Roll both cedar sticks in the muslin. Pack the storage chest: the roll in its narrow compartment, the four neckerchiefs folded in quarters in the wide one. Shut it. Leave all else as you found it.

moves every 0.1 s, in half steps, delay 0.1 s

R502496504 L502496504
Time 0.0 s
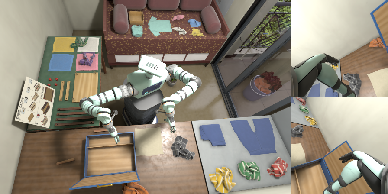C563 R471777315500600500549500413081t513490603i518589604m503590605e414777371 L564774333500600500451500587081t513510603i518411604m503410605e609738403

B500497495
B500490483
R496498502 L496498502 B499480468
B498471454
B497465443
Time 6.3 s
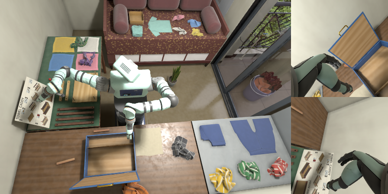C563 R340780377462584539434505425054t513506605i518572606m503573605e361782437 L498777319500600500490500599054t513494605i518428606m503428605e570738366

R522514425489476485500t500504500i500499500m500499500 L565510514t500490499i500505499m500502499
R522516425489474485500t501514498i500491499m500494499 L565510514t500499500i500502500m500503500
R522516425489474485500t500501500i500499500m500498500 L567510514t500496500i500505500m500505500
R522516423489476485500i500500499m500499500 L567510512t500498500i500504500m500505500
R522516423489476485500i500502500 L567512512t500489498i500507499m500502499
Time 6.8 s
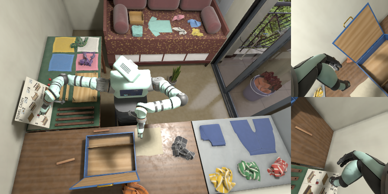C563 R346786357467591524452506412040t513516604i518567605m503569605e360786426 L514781322500600500490500599042t513488605i518433605m504433605e584741370

R522518425489476485500 L567512514t500499500i500501500m500501500
R522520427489476483500 L567512516t500493499i500505499m500503500
R520522427489474483500t500499500 L565514516t500504501i500498501m500500501
R518526427489474485500 L565518516i500498500e552528531
R516528429491476487500 L567520516m500499500e552530535
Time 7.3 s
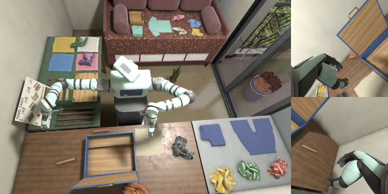C563 R352792335478597510474504404048t513509605i518569605m503570605e359786415 L533785325500600500490500599030t513481604i518439605m504437605e600746378

R514532429493478488500 L569524516i500499500e552530541
R514536429495478490500e504496460 L569528518
R514538429497478490500e506488456 L569530520
R514542431497478490500e510474460 L569534520
R510546434496480492500e511488453 L571538522
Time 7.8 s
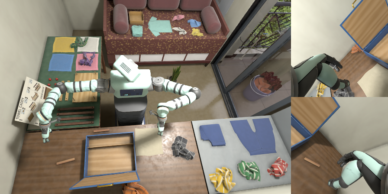C563 R356802314487599503495503400048t513509605i518569605m503570605e361783404 L551793329500600500490500599036t513485605i518436605m504436605e614753391

R506544434496480492500e511524441 L571536522
R506542430496478492500 L569534522
R508550430498478492500 L569542522
R510546430498480492500 L567536520
R511540443498482494500 L559532519
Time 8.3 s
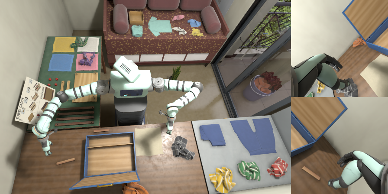C563 R357815295496600501515502401048t513509605i518569605m503570605e365790386 L570804335500600500490500599036t513485605i518436605m504436605e623761409

R510532457498486496500 L547524517
R508522470498490498500 L533514512
R505514482498494500500 L522508509
R502506492 L510504505
R502500498500500500500
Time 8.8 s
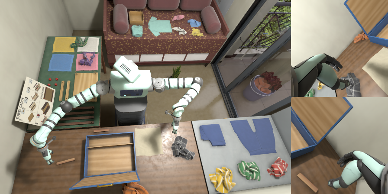C563 R359823283500600500527500404048t513509605i518569605m503570605e373796372 L582811338500600500490500599036t513485605i518436605m504436605e625763421

L500498502
hold
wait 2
R500496504 L502496504
hold
L502496504
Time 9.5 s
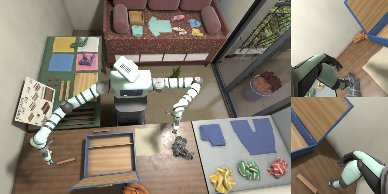C563 R359824283500600500527500404048t513509605i518569605m503570605e373796371 L582811338500600500490500599036t513485605i518436605m504436605e625763421

hold
hold
hold
R500504502 L500506502
R500518502e502524494 L500520500e502520494
R502532502e500542494 L502532500e502538494
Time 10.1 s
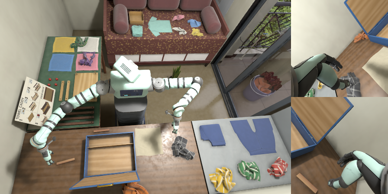C563 R359825283500600500527500404048t513509605i518569605m503570605e373797371 L582812338500600500490500599036t513485605i518436605m504436605e625763421

R502544500e496550496 L502542500e502544494
R502544498500500500500e496546498 L500544500e500542494
R502540502e494544498 L500540502500500500500e500540496
R500534504e494542498 L502536502e500538498
R500534504500500500500e494540498 L502534502e500538496
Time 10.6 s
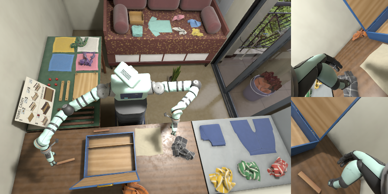C563 R359837282500600501527501404048t513509605i518569605m503570605e372809371 L582824338500600501490499599036t513485605i518436605m504436605e626774420

R502536502e494542498 L502536502e498538496
R502534502e494542496 L500536502e498538498
R500536502e494542498 L502538502e498536498
R502534502e494538498 L502536502e496532500
R502532504e494538498 L502532504e494530500
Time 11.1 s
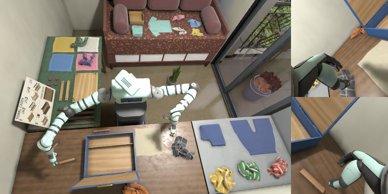C563 R359848282500600501527501404048t513509605i518569605m503570605e370821371 L582835338500600501490499599036t513485605i518436605m504436605e626784420

R500532504e494538498 L500532504e494530500
R500532504e494536498 L500532502e492526502
R502530504e494536500 L502534502e488522503
R502528504e492534500 L502532504e484516507
R500522504e494530500 L502524506e477510513
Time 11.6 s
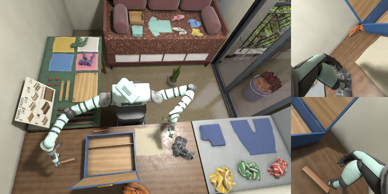C563 R359858282500600501527501404048t513509605i518569605m503570605e368831372 L582845338500600500490500599036t513485605i518436605m504436605e623790421

R502510504e494522500 L500512506e471502514
R502498506498500500500 L500500504e479490511
L502496504
hold
R502500504
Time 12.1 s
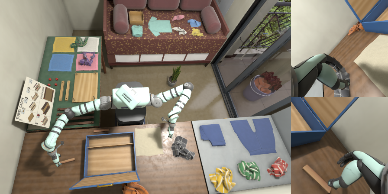C563 R359861283500600500527500404048t513509605i518569605m503570605e366835374 L582848338500600500490500599036t513485605i518436605m504436605e617790425

hold
R502504500t500503500i500497500m500497500
R502516500t500504500m500499500
R502534500t501515498i500491499m500495499
R502556500500498500500t500502500i500499500m500499500
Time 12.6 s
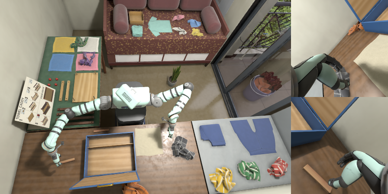C563 R359864282500600500527500404043t513512605i518567605m504568605e366837374 L582848338500600501490500599036t513485605i518436605m504436605e617790425

R502572500t500511498i500492499m500494499
R502576498t499495501i500502501m500499501
R502574498
R502562500
R502546500t500497500i500502500
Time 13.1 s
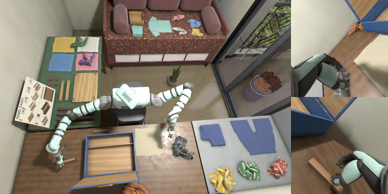C563 R359882282500600500527500404036t512516605i518564606m504565605e367847374 L582848338500600501490499599036t513485605i518436605m504436605e617790425

R502532500
R502518500500498500500
R502508502
R502500502
hold
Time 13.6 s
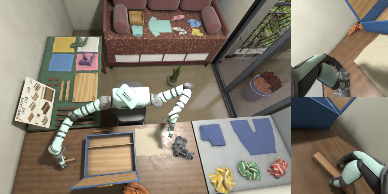C563 R360891281500600500528500404040t512513605i518566606m504565606e369852373 L582848338500600501490500599036t513485605i518436605m504436605e617790425

hold
hold
R502500502
R502504502
R500506502
R500504502
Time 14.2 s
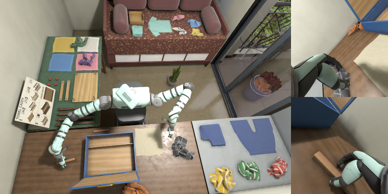C563 R360892281500600500528500404040t512513605i518566606m504565606e369852373 L582848338500600501490499599036t513485605i518436605m504436605e617790425

R502504502
R502506502
R502506502
R500506504
R500508504m500501500
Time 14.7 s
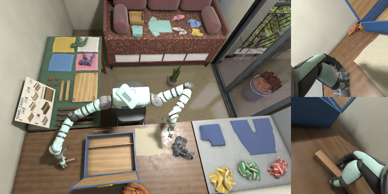C563 R360894281500600500528500404040t512513604i518566605m503565605e369853373 L582848338500600500490500599036t513485605i518436605m504436605e617790425

R500496502
hold
hold
hold
hold
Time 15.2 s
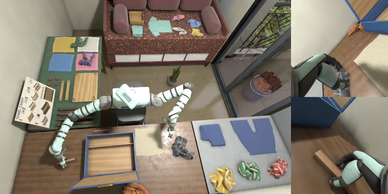C563 R360894281500600500528500404040t512513604i518566605m503566605e369853373 L582848338500600501490499599036t513485605i518436605m504436605e617790425

hold
Rt500505500i500495500m500495500
hold
Rt500505500i500495500m500495500
Rt500504500i500494500m500495500
Rt500504500i500494500m500495500
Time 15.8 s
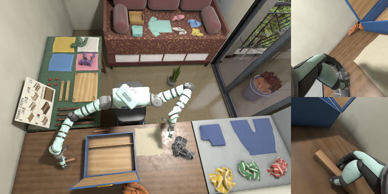C563 R360894281500600500528500404031t512517605i518561606m503561605e369853373 L582848338500600501490499599036t513485605i518436605m504436605e617790425

R502496504t500504500i500494500m500495500
Rt500505500i500494500m500495500
R500496502t500505500i500494500m500495500
Rt500505500i500494500m500495500
Rt500500499i500499500m500495500
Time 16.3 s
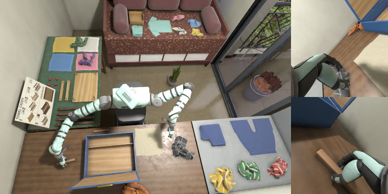C563 R359893281500600500528500404018t513523605i518553606m503553606e369853373 L582848338500600501490499599036t513485605i518436605m504436605e617790425

R502496502t501507498i500495498m500499499
R502494502t501514496i499491497m500498498
Rt502519495i499489496m500496498
Rm500495498
Ri500488496
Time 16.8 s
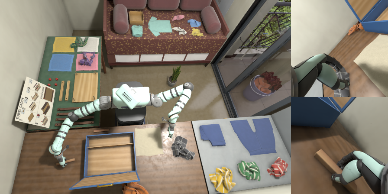C563 R359893281500600500528500404015t513524604i517552606m503552605e369853373 L582848338500600501490499599036t513485605i518436605m504436605e617790425

hold
hold
R502478502
R502454502
R500432502
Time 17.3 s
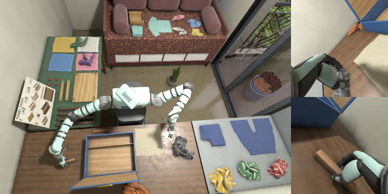C563 R360890281500600500528500404015t513524605i518551606m503552605e368850373 L582848338500600501490499599036t513485605i518436605m504436605e617790425

R500416504
R502408504
R502408502
R504412502
R510416505
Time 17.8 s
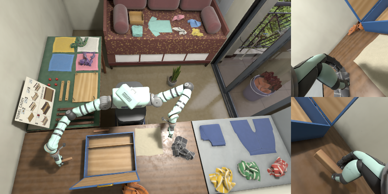C563 R360868281500600500528500404015t513524605i518551606m503552605e367838372 L582848338500600501490499599036t513485605i518436605m504436605e617790425

R522430507500502500500
R538448510
R555466515500502500500
R571482518
R581490520500502498500
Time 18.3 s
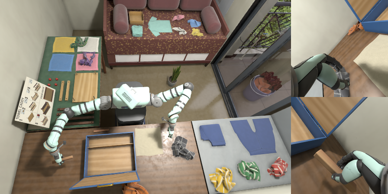C563 R368854283500600500527500404015t513524605i518551606m503552605e366831374 L582848338500600501490499599036t513485605i518436605m504436605e617790425

R585494523500502498500
R587498523500502498500
R587498523500502498500
R587498523500502500500
R587498523500502500500e504480492
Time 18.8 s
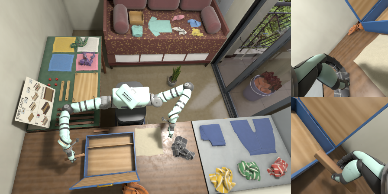C563 R391853288500600500525500403015t513524605i518551606m503552605e365825379 L582848338500600501490499599036t513485605i518436605m504436605e617790425

R585496521500502498500
R585496521500502498500
R585498523498504498500
R585498523
R587496521500502498500
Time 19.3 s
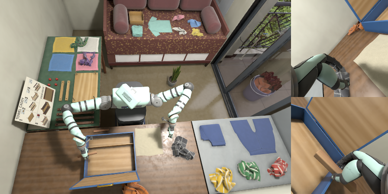C563 R414854293499600500522500402015t512524605i518551606m503552605e367819376 L582848338500600501490499599036t513485605i518436605m504436605e617790425

R587496519500502498500
R585496519
R587496521500502498500
R587496521
R585498521500502500500
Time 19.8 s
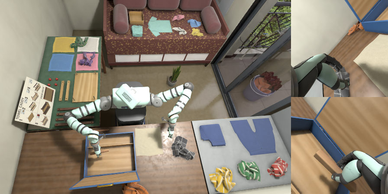C563 R441854299500600500519500402015t512524605i518551606m503552605e374828356 L582848338500600501490499599036t513485605i518436605m504436605e617790425

R585498521500504500500
R585496521e560512429
R585496523500502498500
R585498521
R585498521500502498500
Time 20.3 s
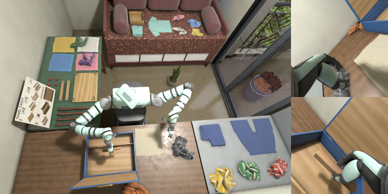C563 R465854304500600500516500401015t512524605i518551606m503552605e391828338 L582848338500600501490499599036t513485605i518436605m504436605e617790425

R585498521500502500500
R585500519500502500500
R585502519e584494459
R583504519500502498500e586498465
R583506517e588496471
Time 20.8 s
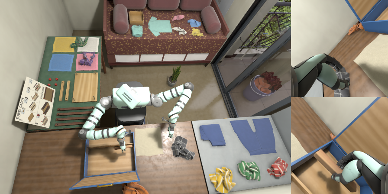C563 R489855308499600501514501401015t512524605i518551606m503552605e414824325 L582848338500600501490499599036t513485605i518436605m504436605e617790425

R583506517498502498500e587496477
R583506517e589494485
R583506517500502498500e587500491
R583508517e586504495
R583508517e586506501
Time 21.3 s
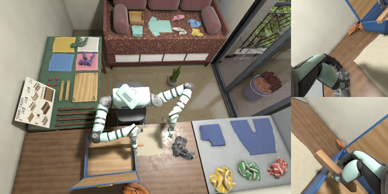C563 R510857312499600500512500401015t512524605i518551606m503552605e434822321 L582848338500600501490499599036t513485605i518436605m504436605e617789425

R581506514498502498500e586508507
R581506514e584510511
R579512516500502498500e579516514
R565522514
R552532509
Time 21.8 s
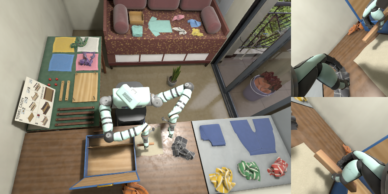C563 R534861316499600500510500401015t512524605i518551606m503552605e458822323 L582849338500600501490499599036t513485605i518436605m504436605e617790425

R534550508
R518564505
R506576502
R500580502
R496570502
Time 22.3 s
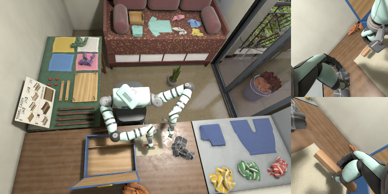C563 R543877317499600500510500401015t512524605i518551606m503552605e467833326 L582849338500600501490499599036t513485605i518436605m504436605e617790425

R496554502
R498536502
R498522502
R498508502i498488495m501494497
hold
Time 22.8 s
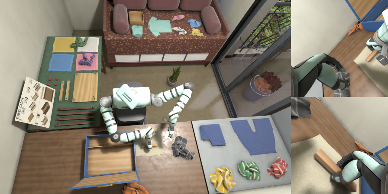C563 R543891317500600500510500401015t512524605i518551606m503552605e467843327 L582849338500600501490499599036t513485605i518436605m504436605e617790425

hold
hold
hold
hold
R494496500
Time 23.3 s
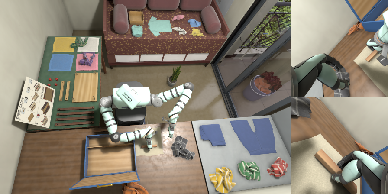C563 R543891317500600500510500401015t513524605i516551605m504552605e466843327 L582849338500600501490499599036t513485605i518436605m504436605e617790425

hold
R496498500500502500500
hold
hold
R500498504i501489496m500496498
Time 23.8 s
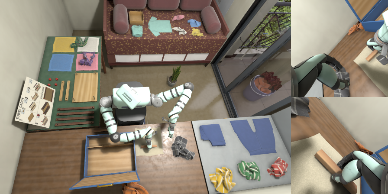C563 R542892317500600500509500400015t513524605i516551605m504552605e466843327 L582849338500600501490499599036t513485605i518436605m504436605e617790425

R500500506
R500500508
R500500508498498500500
R500500508
R498500506
